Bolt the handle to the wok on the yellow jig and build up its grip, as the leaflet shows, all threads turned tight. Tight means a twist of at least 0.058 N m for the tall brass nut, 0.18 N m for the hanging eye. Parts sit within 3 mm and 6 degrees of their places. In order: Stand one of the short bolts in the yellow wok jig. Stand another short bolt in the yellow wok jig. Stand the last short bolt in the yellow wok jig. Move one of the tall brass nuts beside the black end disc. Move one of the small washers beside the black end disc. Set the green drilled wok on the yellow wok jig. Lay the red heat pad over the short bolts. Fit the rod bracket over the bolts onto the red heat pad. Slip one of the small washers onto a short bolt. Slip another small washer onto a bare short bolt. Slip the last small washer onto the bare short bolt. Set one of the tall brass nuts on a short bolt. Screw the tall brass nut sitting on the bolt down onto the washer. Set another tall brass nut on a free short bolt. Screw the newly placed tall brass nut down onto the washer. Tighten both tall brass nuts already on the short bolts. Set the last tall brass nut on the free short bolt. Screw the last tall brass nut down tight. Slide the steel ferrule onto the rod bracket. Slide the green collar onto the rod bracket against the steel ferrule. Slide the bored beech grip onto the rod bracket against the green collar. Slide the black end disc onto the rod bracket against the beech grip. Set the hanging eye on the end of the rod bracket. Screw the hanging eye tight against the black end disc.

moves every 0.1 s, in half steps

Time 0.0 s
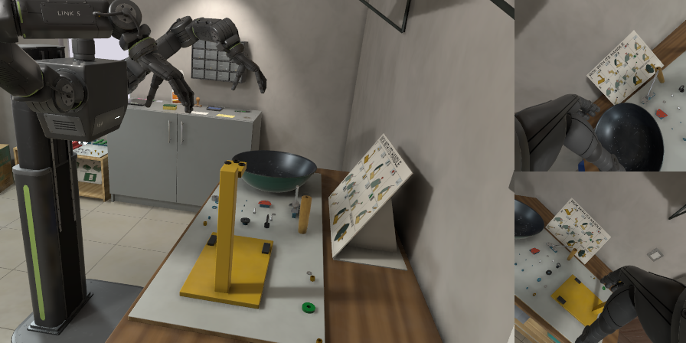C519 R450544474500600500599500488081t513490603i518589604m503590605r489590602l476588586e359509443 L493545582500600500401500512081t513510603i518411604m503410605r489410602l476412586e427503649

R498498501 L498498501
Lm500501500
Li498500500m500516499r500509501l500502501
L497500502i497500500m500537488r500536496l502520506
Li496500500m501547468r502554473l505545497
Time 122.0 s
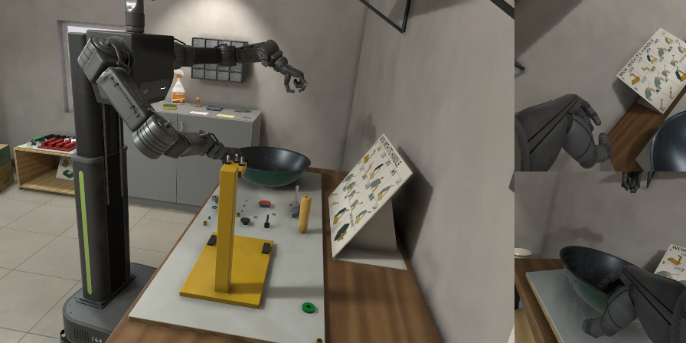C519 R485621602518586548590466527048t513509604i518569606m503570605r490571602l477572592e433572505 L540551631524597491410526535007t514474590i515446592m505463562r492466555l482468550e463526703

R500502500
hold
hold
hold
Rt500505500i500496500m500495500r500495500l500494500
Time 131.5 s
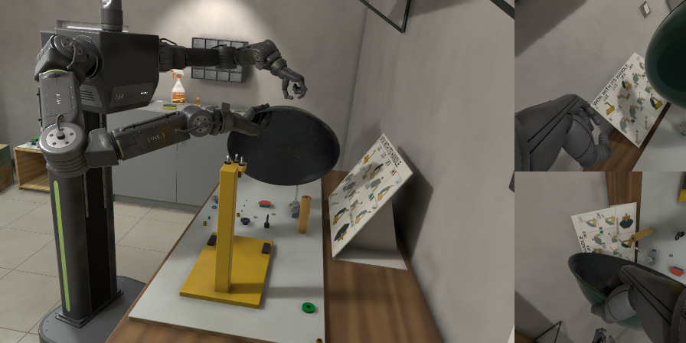C519 R507547502562446557565576503000t511532604i518544606m502543606r490541600l478539591e396569451 L533551580523597488414526544007t514474590i515446592m505463562r492466555l482468550e465526660

B503439472
Rt501537477r498496497 B503444475
B503452479
B503462483
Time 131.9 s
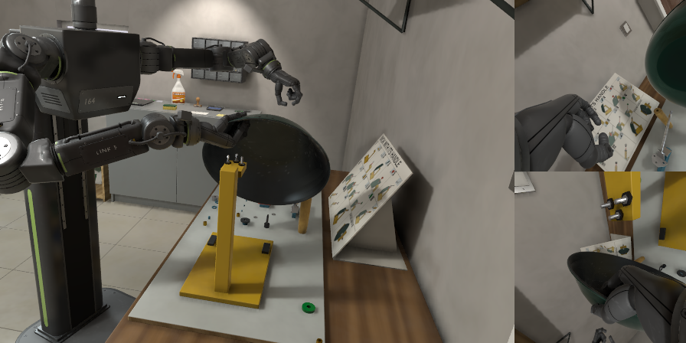C519 R494547472565445552565576498000t511532604i518544606m503544606r492541600l477539591e379569427 L527551548522597487417525550007t515474590i515446592m505463562r492466555l482468550e463526631

Rm502490495r500494496 B502474488
B501487494
hold
hold
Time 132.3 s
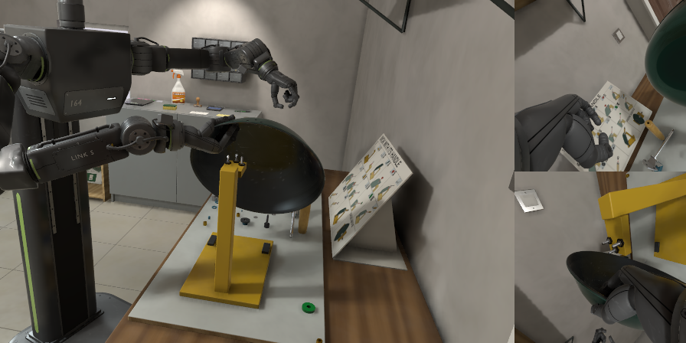C519 R489547459567446551565576496000t511532604i518543606m506545607r490542599l477540591e374569421 L523551534522597486419526552007t514474590i515446592m505463562r492466555l482468550e462526622

hold
hold
hold
hold
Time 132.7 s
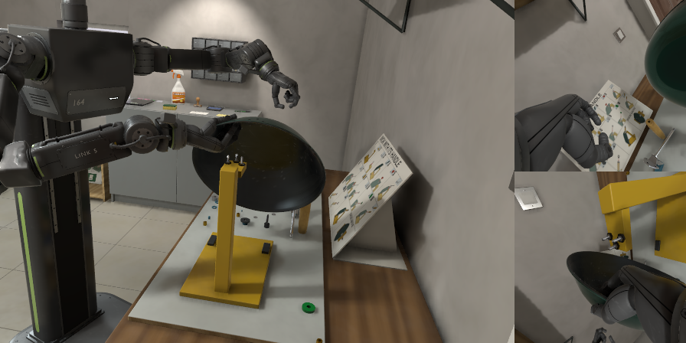C519 R489547461567446551565576496000t511532604i518543606m507545607r490541599l477540591e374569421 L523551535521597486419526552007t514474590i515446592m505463562r492466555l482468550e463526622

Rt502537477
hold
hold
Rt503537478m498488494
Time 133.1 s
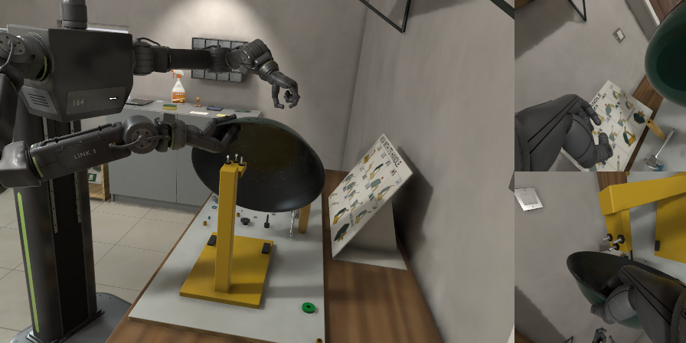C519 R489547461567446551565576496000t511532604i518543606m507545607r490541599l477540591e374569421 L523551535521597486419526552007t514474590i515446592m505463562r492466555l482468550e462526622

hold
hold
R489506491i496472484m496487493l501499499e491494494
R481518482503496498500e480486484
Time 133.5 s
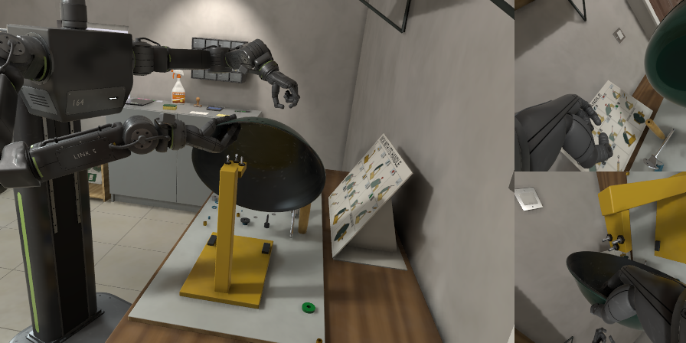C519 R489547460567446551565576496000t512532604i518543606m508545607r490541599l478539591e373569420 L523551535521597486419526552007t514474590i515446592m505463562r492466555l482468550e462526622

R471532471503494498500e468470471
R466540463t503537477m497486492l501500500e463470469
R464544457503496498500e458498487
R464542457503496498500e458534513
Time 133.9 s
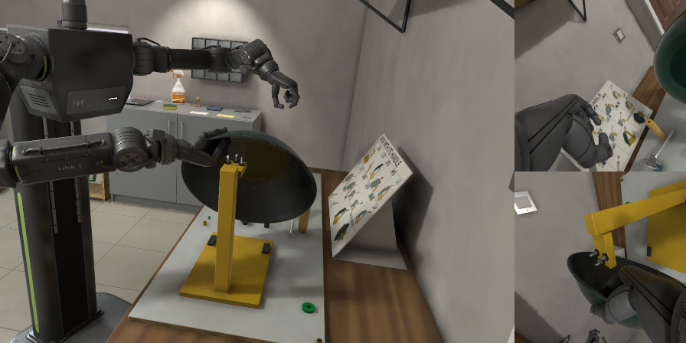C519 R484555454566446553564577498000t512532604i518543606m503543606r490541599l478539591e367565416 L523551535521597486419526552007t514474590i515446592m505463562r492466555l482468550e462526622

R466534467t504537477m501491495r501495497e462554530
R471524478504494495500e472556533
R482512488e484540527
Re496526519
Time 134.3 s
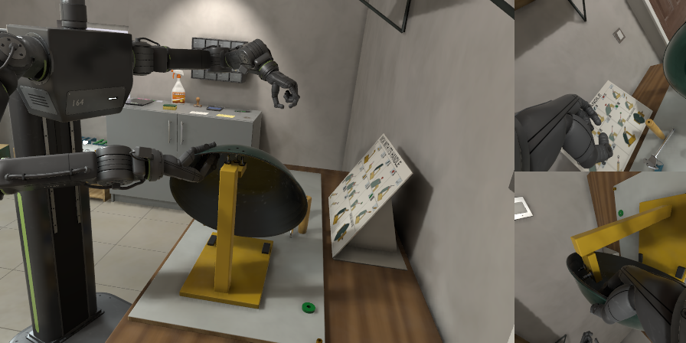C519 R479561449565446554564577500000t512532604i518543606m502543606r490541599l479540591e361571419 L523551535521597486419526552007t514474590i515446592m505463562r492466555l482468550e462526622

Re502516513
R498494504e504514509
Rr501495497l499500500e503512508
Re503512508
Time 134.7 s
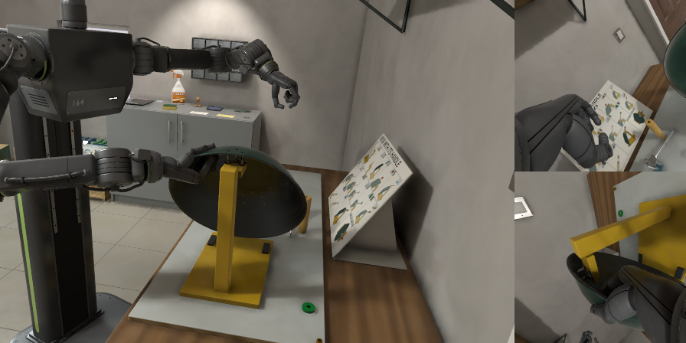C519 R479561448564446554564577500000t512532604i518543606m502543606r491541599l478540591e361572419 L523551535521597486419525552007t514474590i515446592m505463562r492466555l482468550e462526622

Re504510509
Rr500496498e504510509
Re504510509
Re504512509
Re503512508
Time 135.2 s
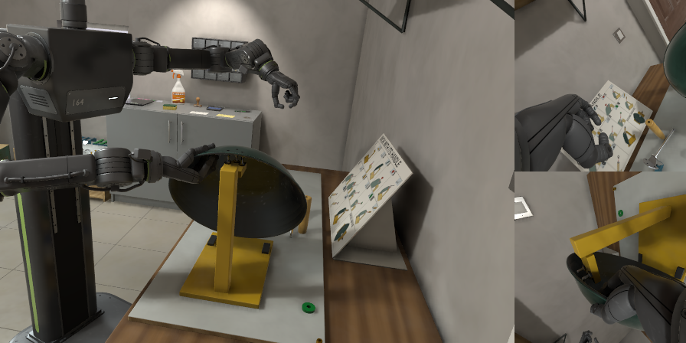C519 R479561448564446554564577500000t512532604i518543606m502543606r491541599l478540591e361571419 L523551535521597486419526552007t514474590i515446592m505463562r492466555l482468550e462526622

Re503512508
Re503510508
Re504510509
Re504510509
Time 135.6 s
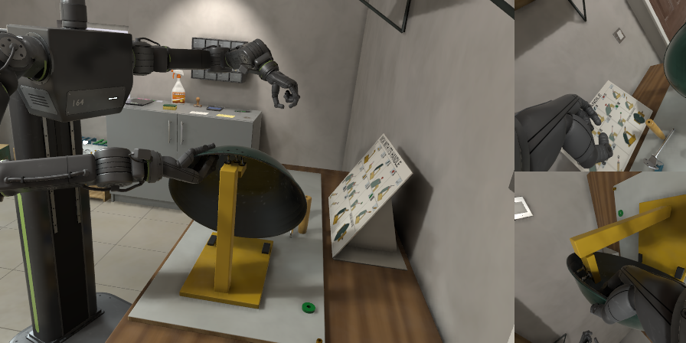C519 R479561448564446554564577500000t512532604i518543606m502543606r491541599l478540591e361571419 L523551535521597486419526552007t514474590i515446592m505463562r492466555l482468550e462526622

Re504512509
Re503512508
Re503510508
Re503510508
Re504510509
Re504512509
R498494504505500497500t504537478i496472483m502490495r500497498l499499500e504512509
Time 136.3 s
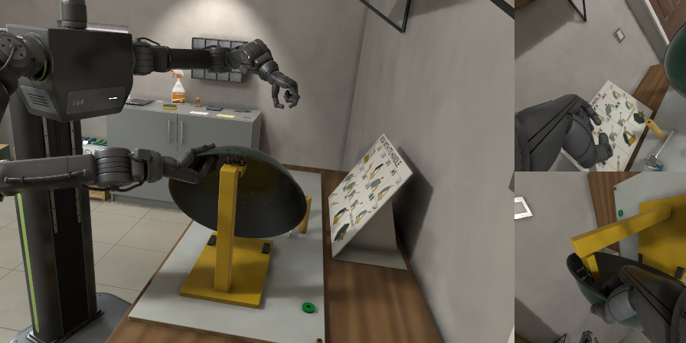C519 R479561448564446554564577500000t512532604i518543606m502543606r491541599l478540591e361572419 L523551535521597486419526552007t514474590i515446592m505463562r492466555l482468550e462526622

R499498506e504512509
R501500504505502497500e505514511
R499500503m499488494r500497499l500498500e503516512
R498500504e503516512
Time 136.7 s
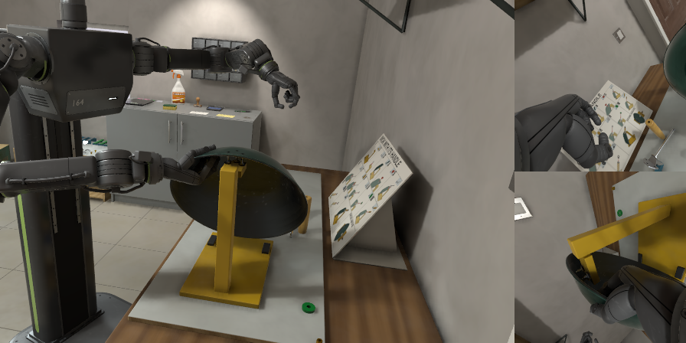C519 R480562448565446553564577501000t513532604i518543606m506544606r490541599l477539592e361572420 L523551535521597486419526552007t514474590i515446592m505463562r492466555l482468550e462526622

R498500504e503516512
R498500504t504537478m498487493l500498499e503516512
R498500501e504516514
R498500501e504516514
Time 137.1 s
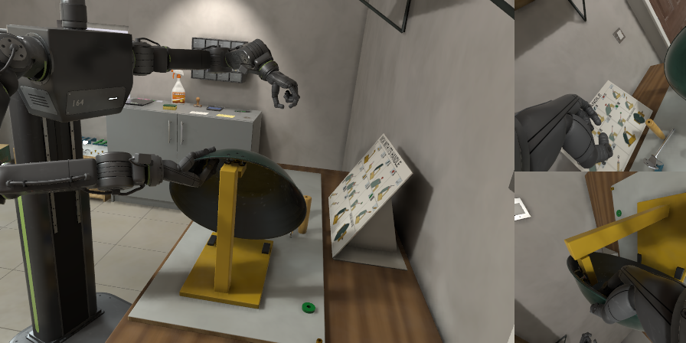C519 R480563449565446553564577500000t513532604i518543606m502543606r490541599l477539591e361573420 L523551535521597486419526552007t514474590i515446592m505463562r492466555l482468550e462526622

R497502502m501489494l501498499e503516515
R498504504e503518515
R498504504e503518515
R498504504e503518515
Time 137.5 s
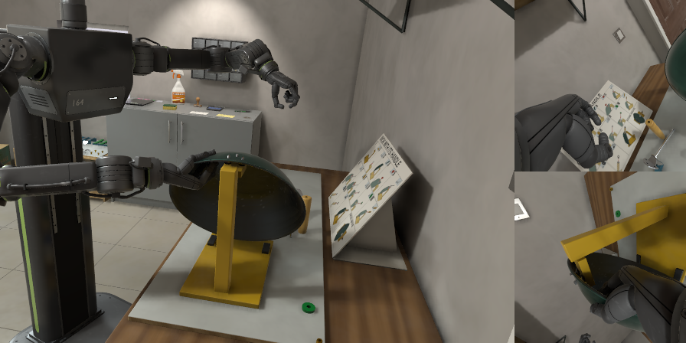C519 R480565449565446553564577500000t513532604i518543606m501543606r490541599l477539591e361574421 L523551535521597486419526552007t514474590i515446592m505463562r492466555l482468550e462526622

R498504504e503518515
R497502502e503518515
R497500502e504516514
R498498501e503514512
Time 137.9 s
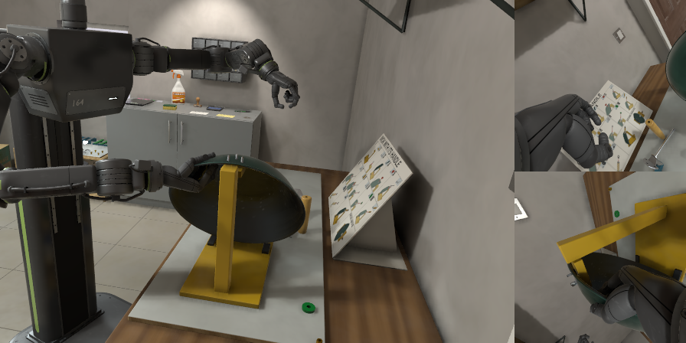C519 R479566449565446553564577500000t513532604i518543606m501543606r490541599l477539591e360575422 L523551535521597486419526552007t514474590i515446592m505463562r492466555l482468550e462526622

R498498501e505512511
R498498501e503512512
R498498501e503512512
Re502512511
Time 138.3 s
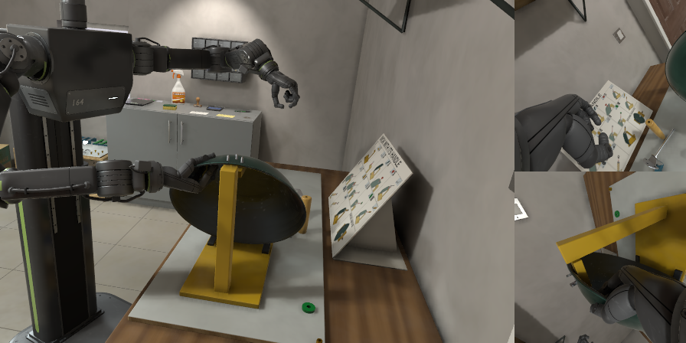C519 R480566449565446554564577500000t513532604i518543606m501543606r490541599l477539591e361576423 L523551535521597486419526552007t514474590i515446592m505463562r492466555l482468550e462526622

R498498501e504512509
Re503510508
R498496501
Rt503536479i496472483m503489494l500498499
hold
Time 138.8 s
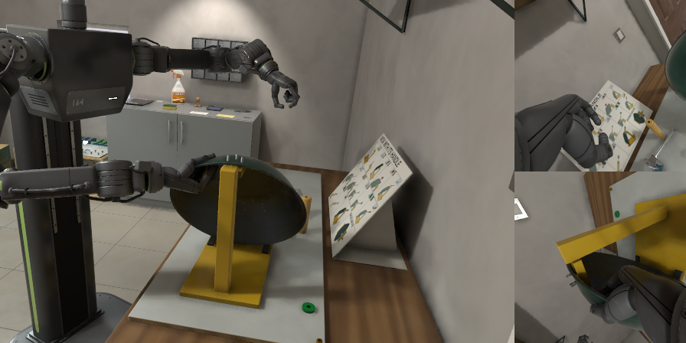C519 R480567449565446554564577500000t513532604i518543606m501543606r490541599l477539591e361576423 L523551535521597486419526552007t514474590i515446592m505463562r492466555l482468550e463526622

hold
R497494499
hold
R497498499500500500500t500520492i498485493m501494497r500499500l500499500
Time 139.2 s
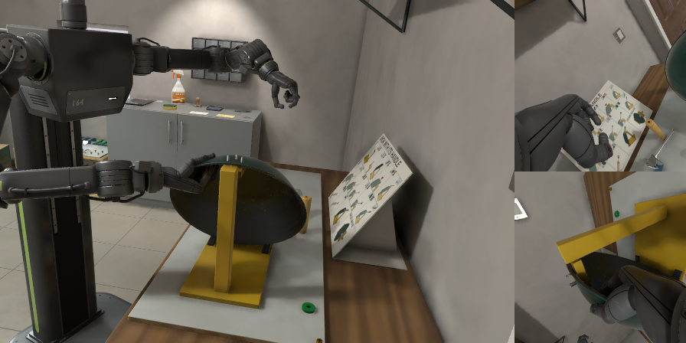C519 R480567449565446554564577500000t513532604i518543606m503543606r490541599l477539591e361576423 L523551535521597486419526552007t514474590i515446592m505463562r492466555l482468550e463526622

R497498499t500499500i500499500m500499500r500500501l500501500
Ri500501500m500501500r500501500
Rt500499500i500501500m500502500r500502500l500502500
Rt500499500i500501500m500503500r500503499l500502500
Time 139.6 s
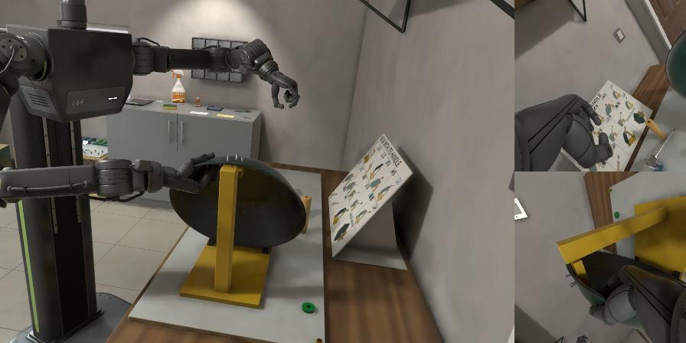C519 R479567449565447554564577499004t513529604i518546606m503545606r490543599l477541591e361575422 L523551535521597486419526552007t514474590i515446592m505463562r492466555l482468550e463526622

Rt500498500i500502500m500503500r500503500l499503500
Rt500492500i500510499m500510499r500510501l499514501
Rt500485500i499518499m500513499r500516503l500515501
Rt500482499i499518498m500515499r500515502l500519500
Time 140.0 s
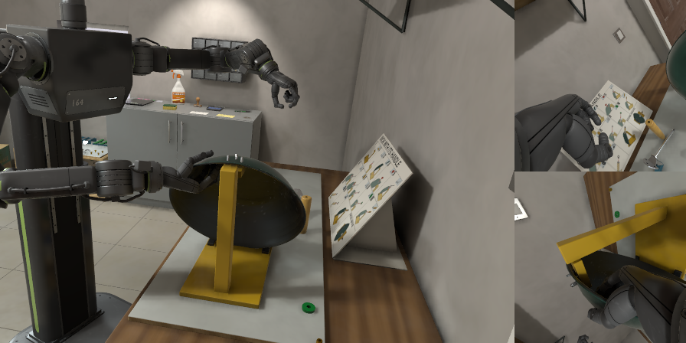C519 R479566448565446554564577500014t513525604i518551606m503551606r490549600l476549592e361576423 L523551535521597486419526552007t514474590i515446592m505463562r492466555l482468550e463526622

Rt500490500i499510500r500511501
Rt500499500i500502500l500508499
hold
Rt500503500r500501501
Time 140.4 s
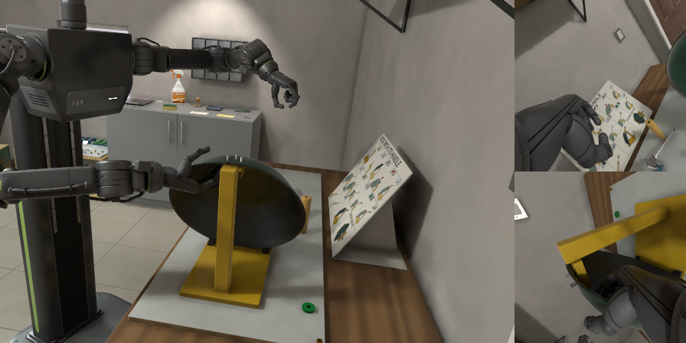C519 R479567448565446554564577500037t513514604i518564605m503563605r490563602l477564591e361576423 L523551535521597486419526552007t514474590i515446592m505463562r492466555l482468550e463526622

hold
Rt500501500
hold
hold
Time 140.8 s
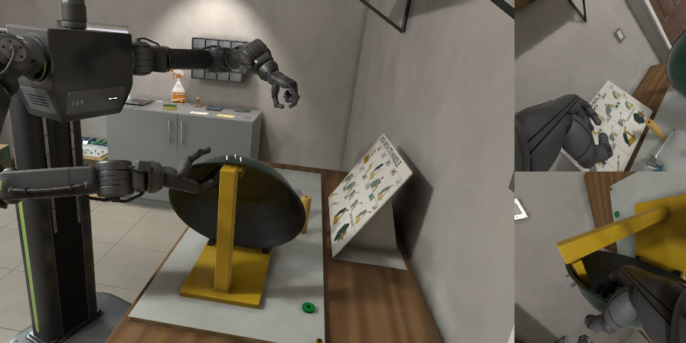C519 R479567449565446554564577500036t513515604i518563605m503563605r490564602l477565591e361576423 L523551535521597486419526552007t514474590i515446592m505463562r492466555l482468550e463526622

hold
hold
R498498501
hold
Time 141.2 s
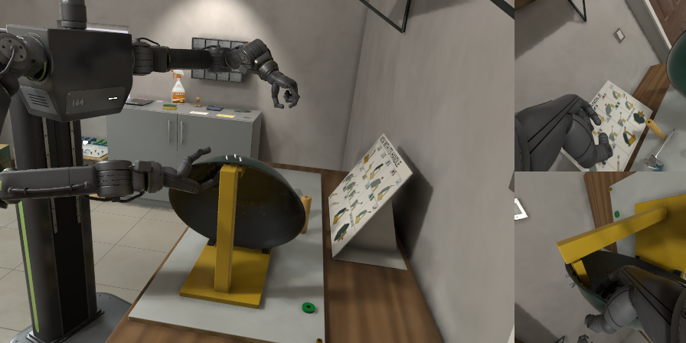C519 R479567449565446554564577500035t513515604i518563605m503563605r490564603l477565591e361576423 L523551535521597486419526552007t514474590i515446592m505463562r492466555l482468550e463526622

hold
hold
R497498502
hold
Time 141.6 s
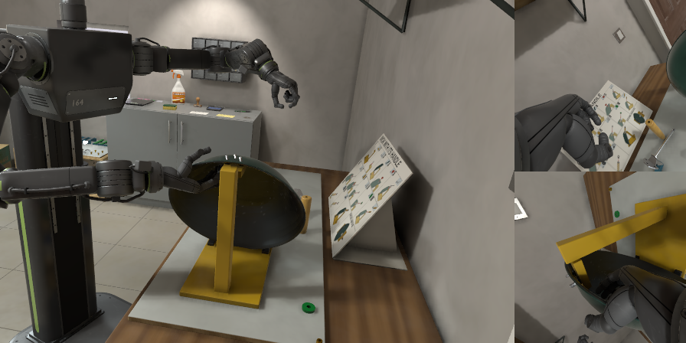C519 R480567449565446554564577500035t513515604i518563605m503563605r490564603l477565591e361576423 L523551535521597486419526552007t514474590i515446592m505463562r492466555l482468550e463526622

hold
R498498501
hold
hold
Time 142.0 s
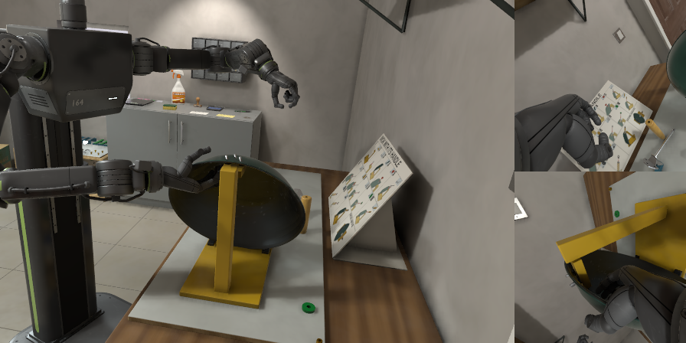C519 R480566449565446554564577500035t513515604i518563605m503563605r490564603l477565591e361576422 L523551535521597486419526552007t514474590i515446592m505463562r492466555l482468550e463526622

hold
hold
hold
hold
hold
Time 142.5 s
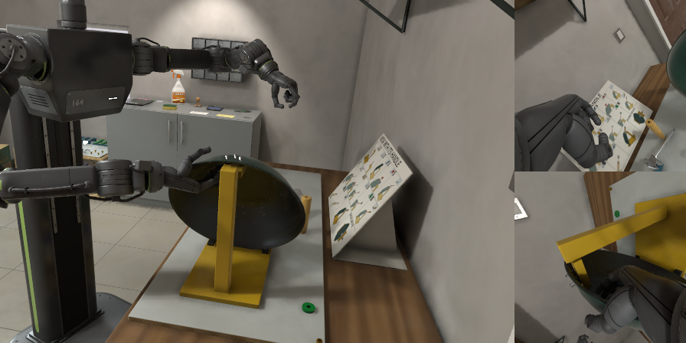C519 R480566449565446554564577500035t513515604i518563605m503563605r490564603l477565591e361576422 L523551535521597486419526552007t514474590i515446592m505463562r492466555l482468550e463526622

hold
hold
hold
hold
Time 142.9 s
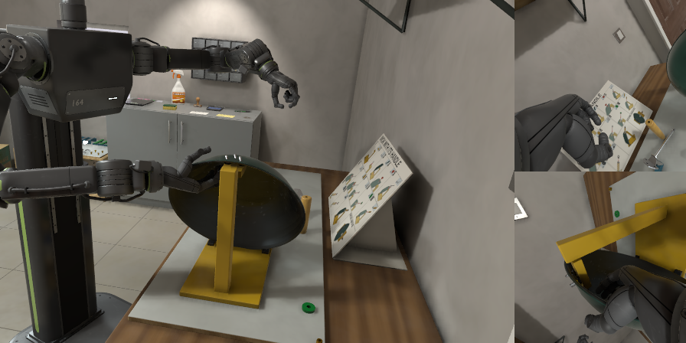C519 R480566449565446554564577500036t513515604i518563605m503563605r490564603l477565591e361576422 L523551535521597486419526552007t514474590i515446592m505463562r492466555l482468550e463526622

hold
hold
hold
hold
R484502491
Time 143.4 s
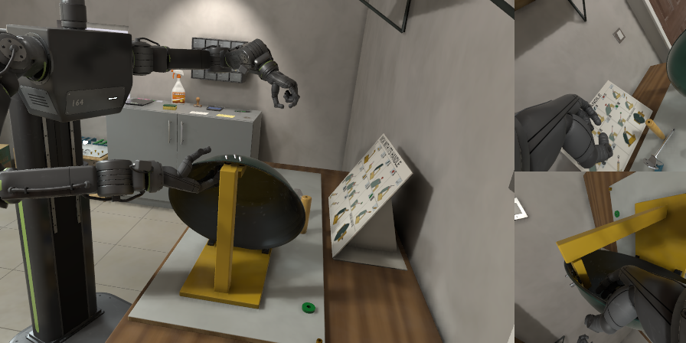C519 R480566449565446554564577500036t513515604i518563605m503563605r490564603l477565591e361576422 L523551535521597486419526552007t514474590i515446592m505463562r492466555l482468550e463526622

R468506478
R446510459
R429514444
R419516436
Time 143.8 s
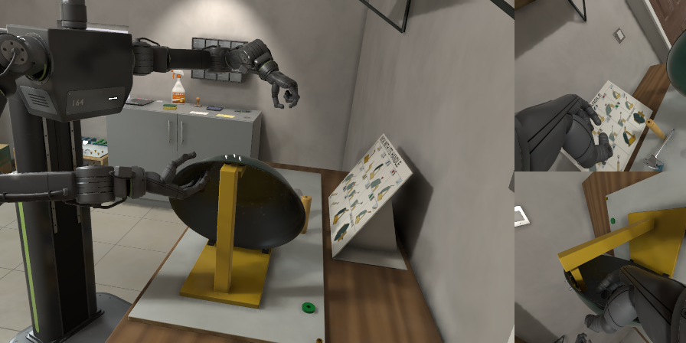C519 R473568443565446554564577500035t513515604i518563605m503563605r490564603l477565591e353577423 L523551535521597486419526552007t514474590i515446592m505463562r492466555l482468550e463526622

R420518438
R432514449
R451510463
R471504478
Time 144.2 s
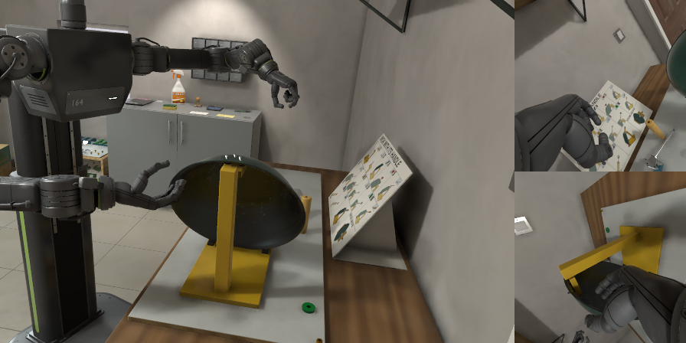C519 R460571433565446554564577500035t513515604i518563605m503563605r490564603l477565591e343577424 L523551535521597486419526552007t514474590i515446592m505463562r492466555l482468550e463526622

hold
R494500499
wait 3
Rt500499500i500501500m500499500
Rt500494501i499507501m500492497r500495498l500499500
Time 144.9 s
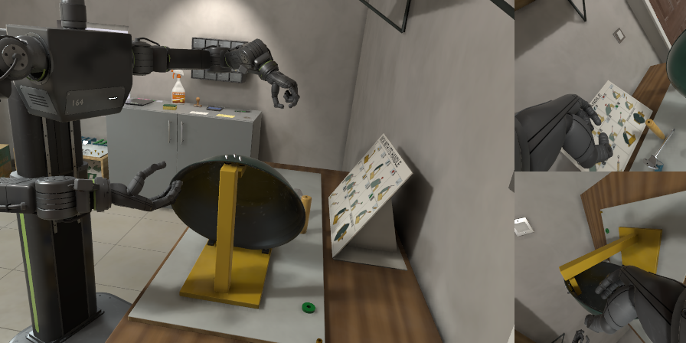C519 R459571433565446554564577500036t513515604i518564605m503563605r490563602l477565591e341577425 L523551535521597486419526552007t514474590i515446592m505463562r492466555l482468550e463526622

Rt500485501i497517501m501479483r500483489l502488498
Rt500478500i496522499m502475466r502470469l505474486
Rt500480498i496518497m501482465r502475462l506470468
Rm501494478r502488469l503481463
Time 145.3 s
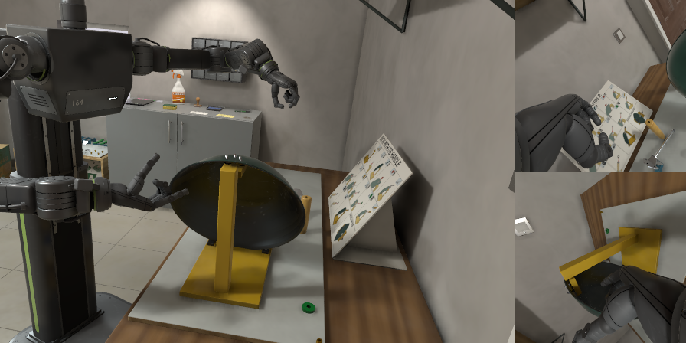C519 R459571433565446554564577500056t513493604i513587605m505537570r491533568l482534569e341577425 L523551535521597486419526552007t514474590i515446592m505463562r492466555l482468550e463526622

Rm500498491l501494475
Rm500500495l500500489
Rr500500496l500500496
R499502503496500498500t500504501i500495501r500501496
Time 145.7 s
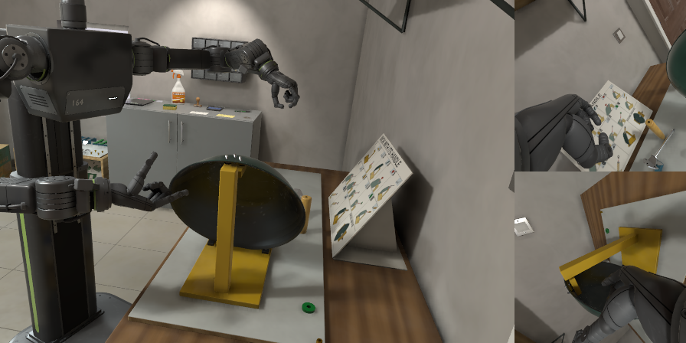C519 R459571433565446554564577500059t513490603i513587605m505536563r492533558l482533551e342577425 L523551535521597486419526552007t514474590i515446592m505463562r492466555l482468550e463526622

R503508505491498494500i500495501
R508516509483496489500t500506501i500495500
R513524513474494486500t500506500i500500499
R517532518466492482500t500505500i500502499
